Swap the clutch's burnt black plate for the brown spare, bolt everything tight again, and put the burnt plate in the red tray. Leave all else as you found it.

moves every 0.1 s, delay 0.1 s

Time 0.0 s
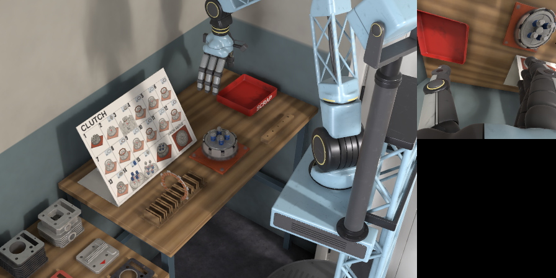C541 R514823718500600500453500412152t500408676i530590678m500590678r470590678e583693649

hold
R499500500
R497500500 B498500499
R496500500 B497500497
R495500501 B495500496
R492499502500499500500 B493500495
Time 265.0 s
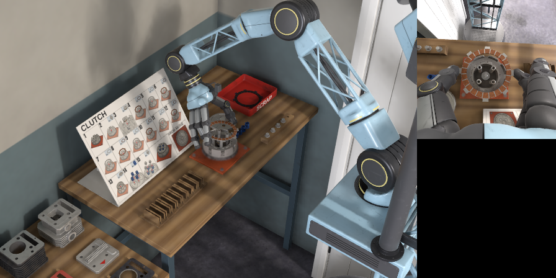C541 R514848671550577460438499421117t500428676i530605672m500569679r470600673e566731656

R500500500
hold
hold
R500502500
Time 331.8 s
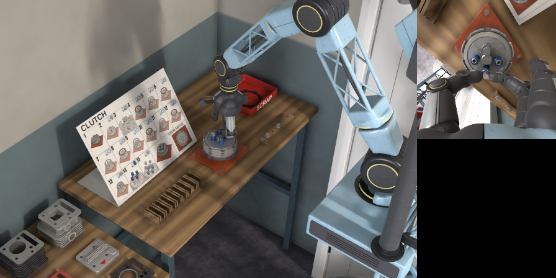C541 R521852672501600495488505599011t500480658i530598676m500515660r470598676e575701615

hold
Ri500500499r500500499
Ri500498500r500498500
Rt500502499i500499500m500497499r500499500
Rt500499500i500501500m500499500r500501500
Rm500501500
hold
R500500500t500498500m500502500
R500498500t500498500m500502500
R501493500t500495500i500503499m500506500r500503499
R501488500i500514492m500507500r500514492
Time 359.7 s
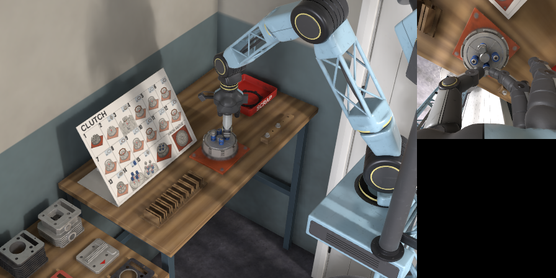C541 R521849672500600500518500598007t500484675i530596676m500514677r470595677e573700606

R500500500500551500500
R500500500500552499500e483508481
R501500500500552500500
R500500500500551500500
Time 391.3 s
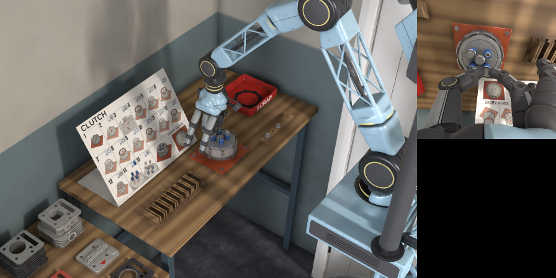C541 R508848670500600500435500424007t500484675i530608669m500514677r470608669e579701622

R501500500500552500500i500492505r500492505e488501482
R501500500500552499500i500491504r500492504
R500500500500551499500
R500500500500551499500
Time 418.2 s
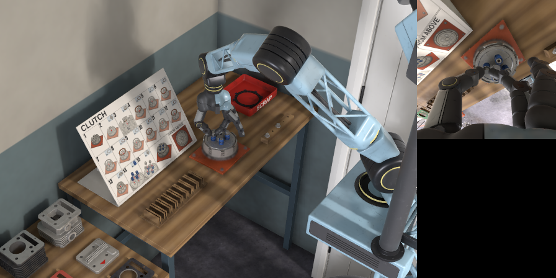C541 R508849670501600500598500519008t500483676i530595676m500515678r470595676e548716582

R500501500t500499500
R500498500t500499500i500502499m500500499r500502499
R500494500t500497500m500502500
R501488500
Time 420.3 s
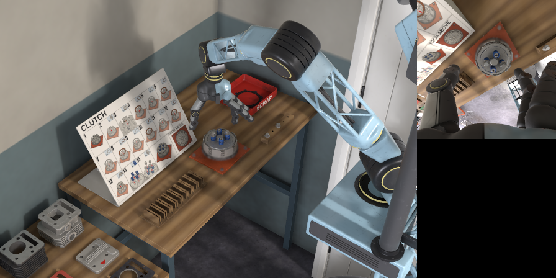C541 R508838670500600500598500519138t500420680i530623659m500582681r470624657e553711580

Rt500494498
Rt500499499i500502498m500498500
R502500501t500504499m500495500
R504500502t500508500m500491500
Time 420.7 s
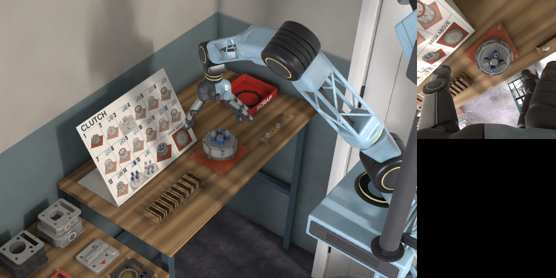C541 R508838670500600500598500519152t500408676i530623659m500590678r470624657e553711580

R508501503500501500500t500510500m500490500
R511501504t500510500m500490500
R514502505t500509500m500490500
R516502506500501500500t500507499m500489499
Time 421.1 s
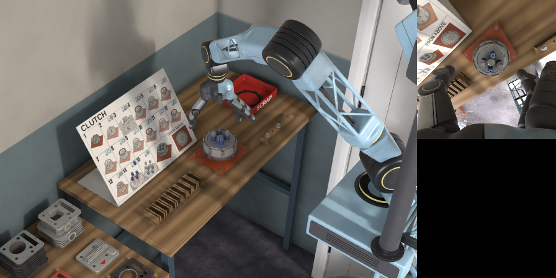C541 R511838671500600500598500518136t500419677i530622660m500578679r470624657e554711581

R518502507t500506499m500489499
R517501507t500506500m500489500
R517502507500501500500t500507500m500490500
R517502507t500508500m500489500
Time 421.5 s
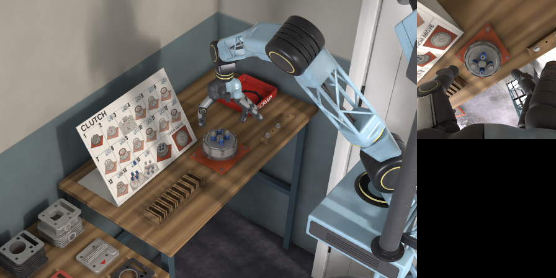C541 R518839674500600500598500518115t500427676i530622660m500565678r470624657e556709583

R517502507500501500500t500509500m500489500
R517502506t500509500m500488500
R517502506500501500500t500509500m500488496
R517502507t500509500m500488491
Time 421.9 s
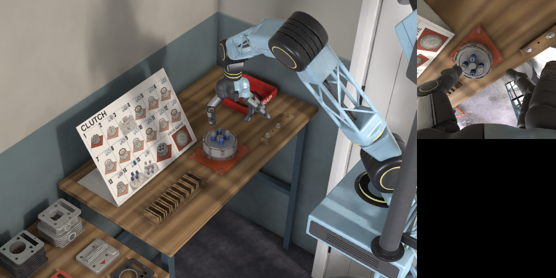C541 R525840676500600500599500516094t500435676i530622660m500552678r470624657e558707585

R517502507500501500500t500509499m500488486
R517502507t500509500m500490486e501499503
R517502506500501500500t500509500m500490491e500500503
R517502506500501499500t500510495m500490495e501499504
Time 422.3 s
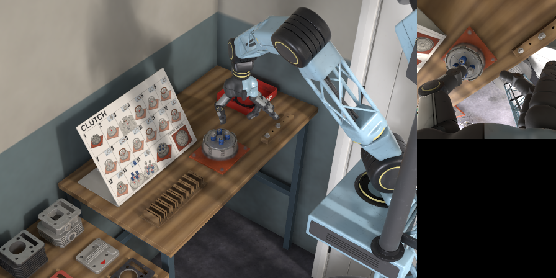C541 R532841679500600500599500515068t500444676i530622660m500536665r470624657e560706588

R517502507t500511490m500490498
R517502507500501500500t500512485m500494499
R516503507t500511486m500495500
R516503506500501500500t500510490
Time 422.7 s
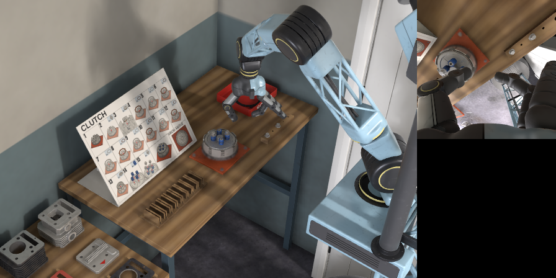C541 R539842682500600499599500514044t500458668i530622660m500526660r470624657e561705590

R515505506t500508495
R513506505500501500500t500507499
R511508504t500506500
R511509504501501500500t500505501
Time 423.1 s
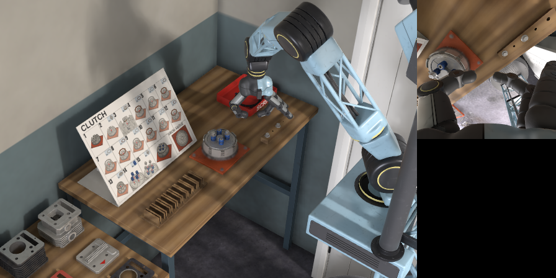C541 R544844684500600499599500513031t500469657i530622660m500523660r470624657e562705593

R510510504501501499500t500503500m500498499
R510510504t500504499i500500499m500494498r500496503
R509510504500501500500t500502500i500503497m500501500r500500499
R510511504i500504496m500502500r500501499
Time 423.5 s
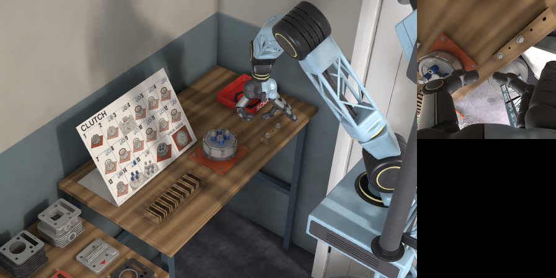C541 R548847685500600500599500512026t500473658i530622660m500522660r470624657e561706596

R510510503500501500500i500503497m500503501
R510510503500501500500i500503497
R510510504500501500500i500503497
R510510504500501500500i500503497
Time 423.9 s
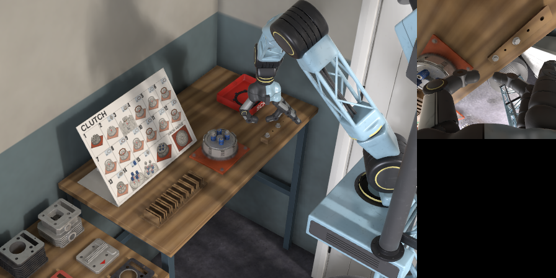C541 R553852687500600500599500510025t500475658i530619662m500523660r470625657e560707599

R509510504500501500500i500503497
R509510503500501500500i500506495
R509510504i500507494
R509510503500501500500
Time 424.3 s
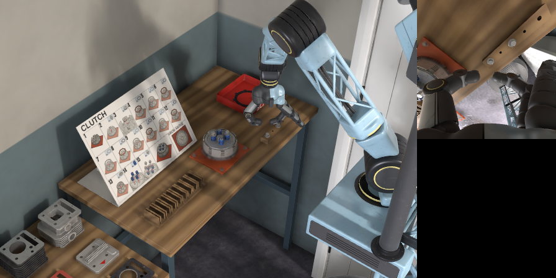C541 R557856688500600500600500509025t500475658i530618663m500523660r470625657e559708603

R507509502
R505508502
R502507501
R501506500
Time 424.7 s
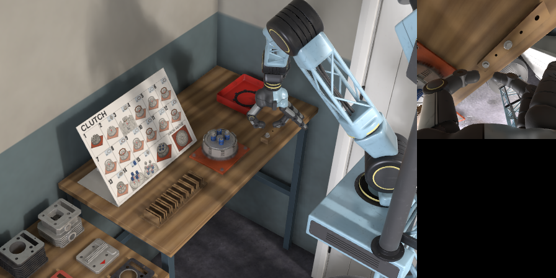C541 R559860690500600500600500508025t500475658i530624657m500523660r470625657e558710607

R500506500
R500506500
R500506500
R500505500
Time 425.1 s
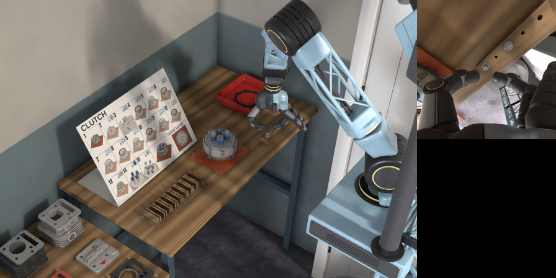C541 R559863690500600500600500508025t500475658i530625657m500523660r470625657e557711608

R500504500
hold
hold
hold
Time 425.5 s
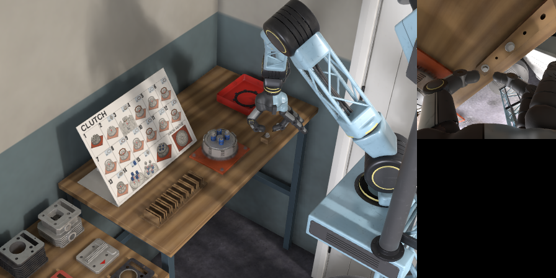C541 R559864690500600500600500508025t500475658i530625657m500523660r470625657e557712609

R500502500
R500505500
R499508501
R499510501
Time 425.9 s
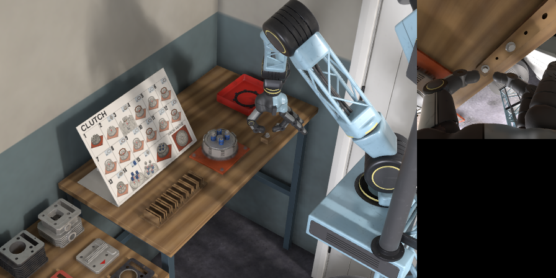C541 R559866690500600500600500508025t500475658i530625657m500523660r470625657e556712610

R500511501
R500511500
R500509499
R500506500e495505501
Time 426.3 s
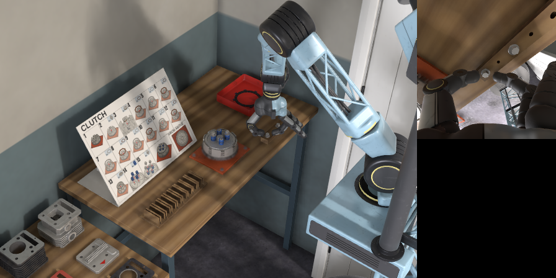C541 R559870690500600500600500508025t500475658i530625657m500523660r470625657e554714612

R500503500
Rt500501500
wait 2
Rt500503501m500497501
Rt500504501m500496501
Rm500496501
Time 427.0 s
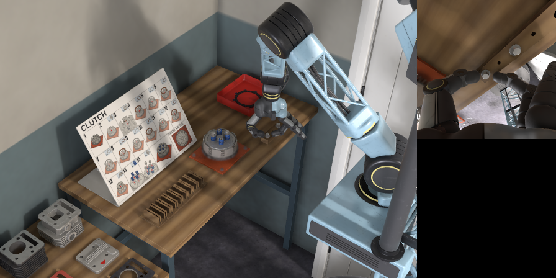C541 R559871690500600500600500508024t500475657i530625657m500523659r470625657e553716612

Rt500504500m500495500
Rt500503500m500495500
Rt500503500m500495500
Rt500503500m500496500
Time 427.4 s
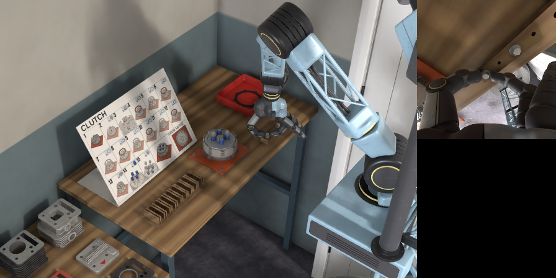C541 R559871690500600500600500508015t500479658i530625657m500517660r470625657e553716612

Rt500499500m500500501
Rt500501499i500499501m500497499r500498502
Rt500502498i500494505m500495497r500493506
R500501500i500490508
R500499500t500503499m500494498r500492506
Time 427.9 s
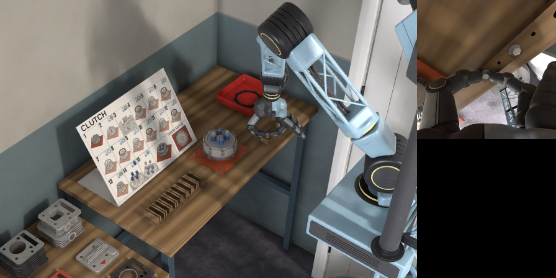C541 R559871690500600500600500508013t500479657i530623658m500515659r470623658e553716612

R500496500i500492506r500492506
R500492500i500492506r500492506
R500489500t500504499i500492505r500492505
R500487500i500492505r500492505
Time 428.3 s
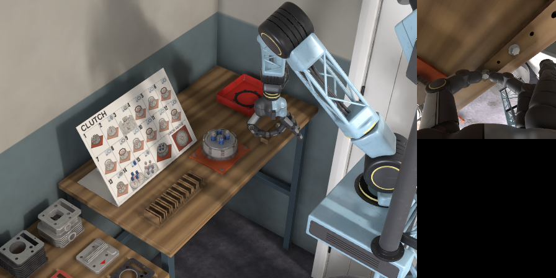C541 R559869690500600500600500508012t500479658i530613667m500515660r470613666e554715612

R498485500i500493504r500492505
R495482499t500504498i500492504m500494497r500492505
R489478496i500493504r500492505
R482473494
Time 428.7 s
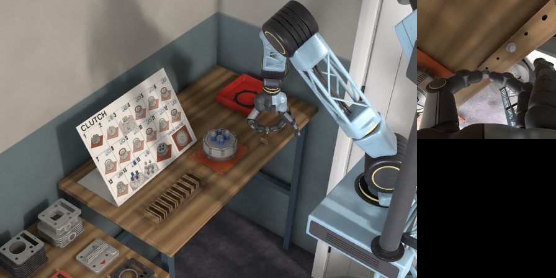C541 R558863690500600500600500508012t500480658i530603672m500515660r470604672e556712608

R476470493500499501500i500495502r500496502
R472468492500498501500
R467471490
R460477488500499501500i500498501r500499500
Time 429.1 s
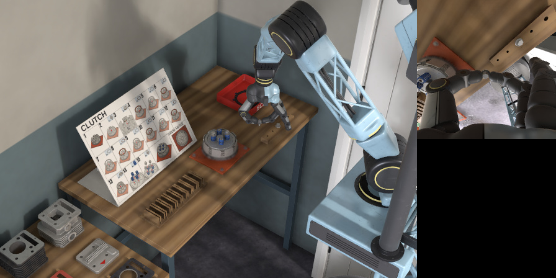C541 R549852687499600500600501509012t500480658i530596676m500515660r470598675e560707599

R452486486500499501500e491505480
R446494485500498501500r500498501e484511482
R446501484
R452506485499499501500
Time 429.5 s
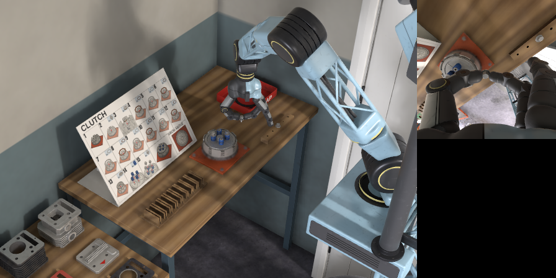C541 R531845682498600500599502511012t500480658i530595676m500515660r470597676e557709590

R465508490
R478509494
R489506497500499501500
R497503499
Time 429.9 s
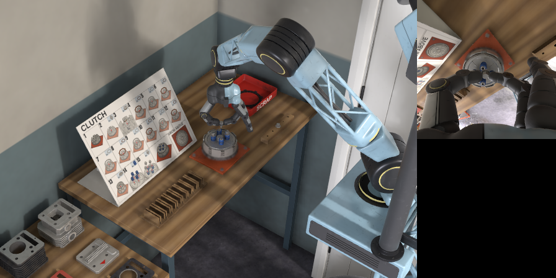C541 R515847677498600500599502512012t500480658i530594677m500515660r470595676e550714587

R500501500
hold
hold
R500501500500500501500
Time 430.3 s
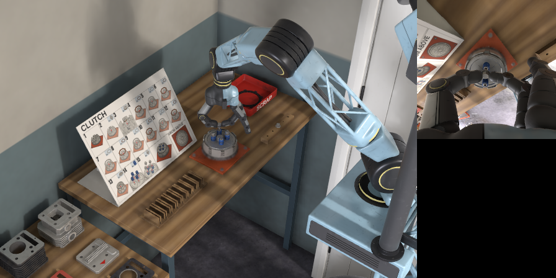C541 R514848677497600500599503513012t500480658i530594677m500515660r470595676e550714588

R500503500
R500504500
R500505500
R500506500
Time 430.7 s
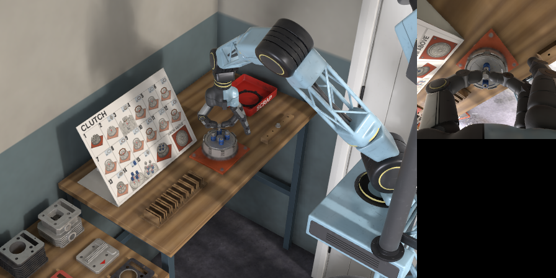C541 R514850677497600500599504513012t500480658i530594677m500515660r470595676e550714588

R501506500
R500506500
R500504500
R500503500
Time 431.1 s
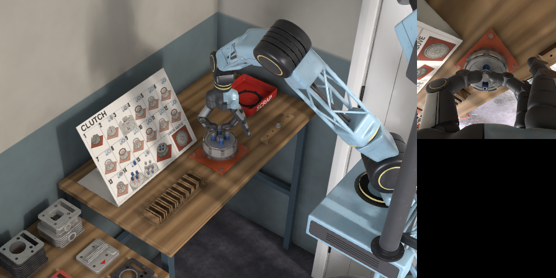C541 R514852677497600500599503513012t500480658i530594677m500515660r470595676e549715589

hold
Rt500503499i500502499m500496499r500501499
Ri500505498r500504498
Ri500506497r500506497
Rt500501499i500502499m500498499r500502499
Rt500500499i500496501m500499500r500497501
Rt500499500m500501500r500496502
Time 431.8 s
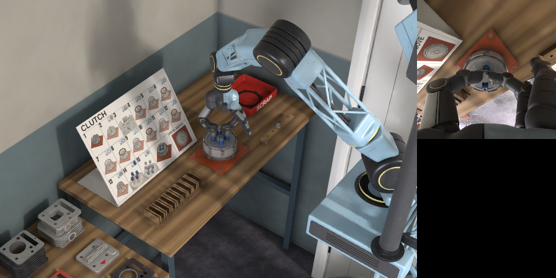C541 R514852677497600500599503513011t500480657i530596675m500514659r470597675e549715589

Rt500499500
R500499500t500498500m500502500
R500498500m500502500
R500495500t500494500i500502500m500506500r500501499
R500491500t500495500i500513494m500507500r500515492
R503487502t500497500i500521488m500506501r500522487
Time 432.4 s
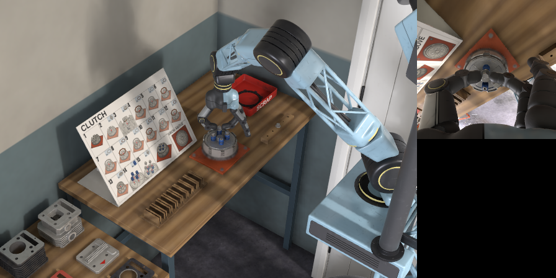C541 R514852677497600500599503513016t500478658i530595676m500517659r470596676e549715589

R509486504i500520488r500522486
R519487510500501500500i500516489
R531489516i500512491r500508493
R543493522500501499500r500506495e512491513
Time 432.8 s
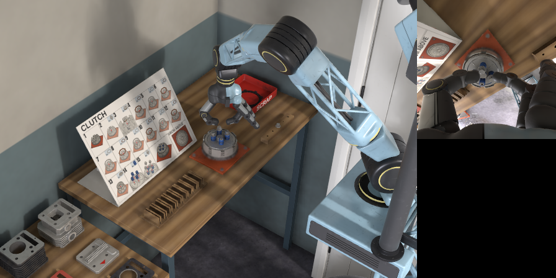C541 R518846679496600500599504512024t500475657i530616664m500522660r470618663e553712589

R552497526500501499500i500505496e511492517
R555500527
R555502527500501499500r500501499
R552507526500502499500
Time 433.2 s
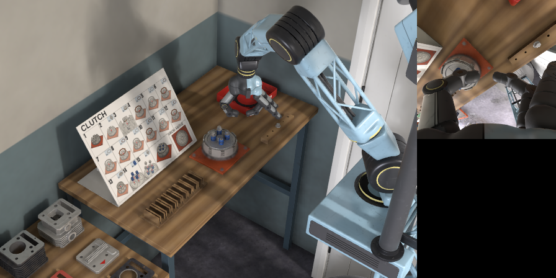C541 R537845688497600500599503511025t500475657i530624658m500522660r470624657e558708596

R547514523500502498500i500501499
R542523521
R537530518r500502498
R532532516501501499500
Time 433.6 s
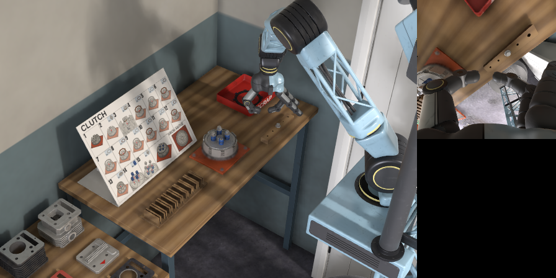C541 R555849697498600499600502509025t500475657i530624658m500522660r470623658e560708607

R527530513501502499500
R521524510i500502498e493513521
R515516507
R508508504
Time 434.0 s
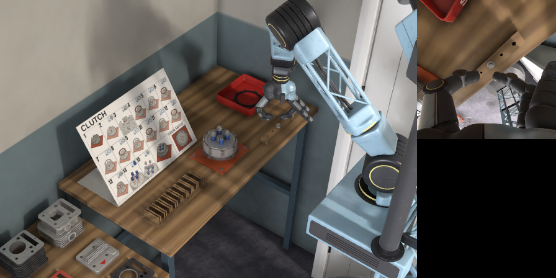C541 R568862703499600500600501508025t500475657i530623658m500522660r470623659e558714619

hold
R501501500500500499500
hold
hold
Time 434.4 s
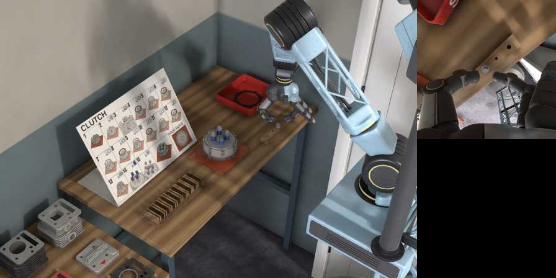C541 R571864704499600500600501507025t500475657i530623659m500522660r470623659e558715621

R500501500t500501500
R500504500
R500508499
R500510499
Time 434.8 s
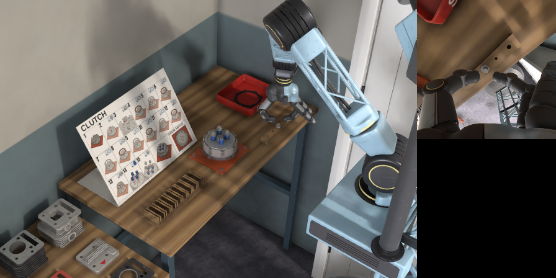C541 R571865704500600500600500508024t500475657i530623659m500522660r470623659e557716622

R500510500
R500510501
R500509500
R500507500
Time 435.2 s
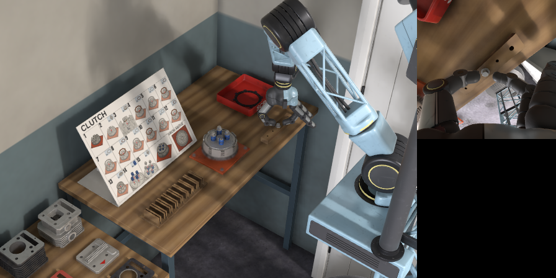C541 R571869704500600500600500508024t500475657i530623659m500522660r470623659e556718624

hold
R500501500
Rt500500501
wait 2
Rt500503501i500502498m500497501r500502498
Rt500504500m500496500
Rt500505500m500495500
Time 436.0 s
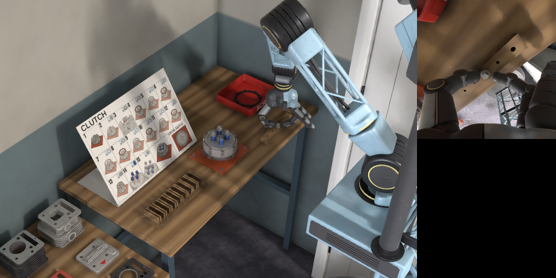C541 R571871704500600500600500508023t500476658i530623659m500522660r470623659e556718625

Rm500495500
Rt500503500m500496500
Rt500498500m500496500
Rm500496500
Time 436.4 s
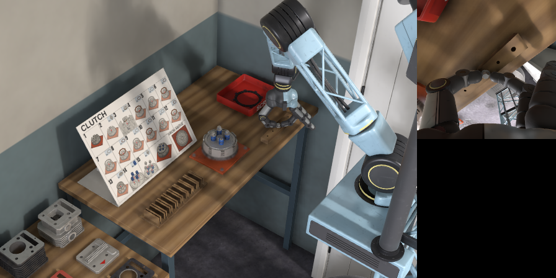C541 R570871704500600500600500508014t500479658i530622659m500516660r470622659e556718625

Rt500499500m500499500
Rt500502499i500501499m500498499r500501499
Rt500504499i500496503m500497498r500496503
R500500500i500492506r500492506
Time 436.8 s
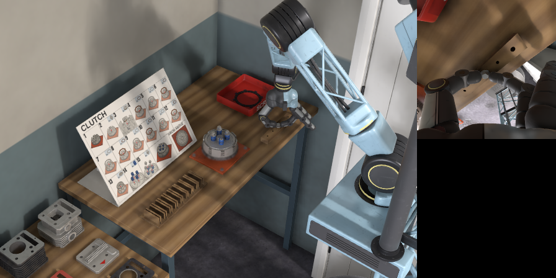C541 R571871704500600500600500508013t500479657i530621660m500515659r470621660e556718625

R500498500t500504499i500492507m500495498r500492506
R500496500i500495504r500495504
R500492500t500504499i500498502r500498501
R500488500
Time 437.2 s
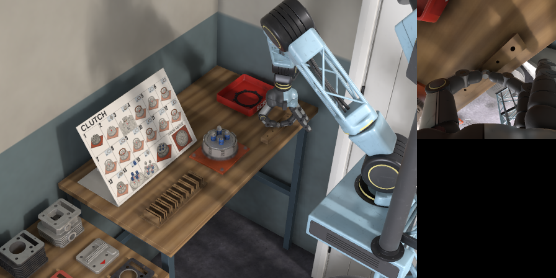C541 R571870704500600500600500508012t500479658i530611668m500515660r470608670e556718624

R500485500
R497483498t500504498i500498501r500502498
R493480495
R487476490
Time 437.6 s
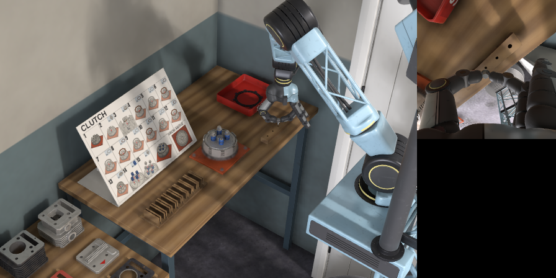C541 R570864703500600500600500507012t500479658i530607671m500515660r470603673e558715621

R481472486500499501500
R475469482
R472468479
R467472476500499500500e504489464
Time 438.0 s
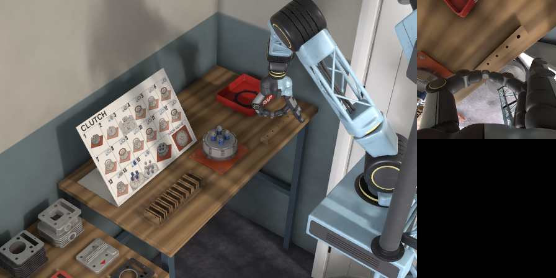C541 R562852697499600500600501508012t500479658i530603673m500515660r470602674e561709610

R462478472500498500500e501493465
R455487467499498501500e498496467
R449494463
R446499461499499501500
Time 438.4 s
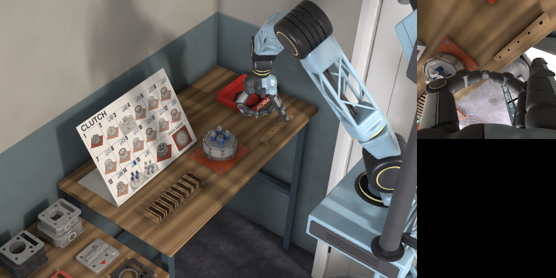C541 R545844686498600500599502510012t500479658i530603673m500515660r470602674e562705596

R444501460
R448504462500499501500
R456507467500499501500
R468509476
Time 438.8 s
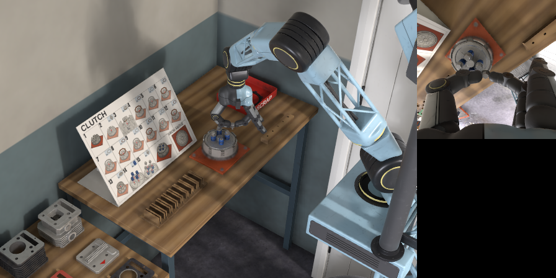C541 R523845670498600500599502511012t500479658i530603673m500515660r470602674e558707583

R481508486499499501500
R491506493
R497503498
hold
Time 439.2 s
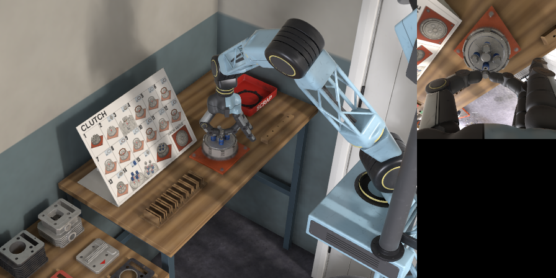C541 R516848665497600500599503512012t500479658i530603674m500515660r470602674e555709580

hold
hold
R500499500
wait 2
R500499501
